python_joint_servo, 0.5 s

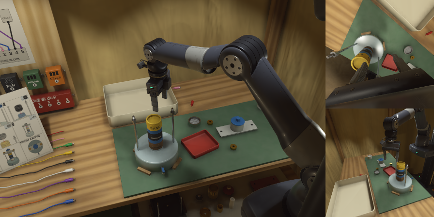R joints -32 56 44 0 80 -20, 581 323 1049, 0 0 -100, 79 -61 0, 75. Torso joints 582. Base. Camera -299 498 1761, 75 -16 -64, -24 -97 -5
arm.servo_j([-0.555, 0.982, 0.770, -0.003, 1.389, -0.353])
arm.gripper.move(0.075)
torso.move(0.582)
base.move(0.000, 0.000, 0.000)

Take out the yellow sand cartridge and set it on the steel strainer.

arm.servo_j([-0.663, 0.941, 0.931, 0.001, 1.270, -0.247])
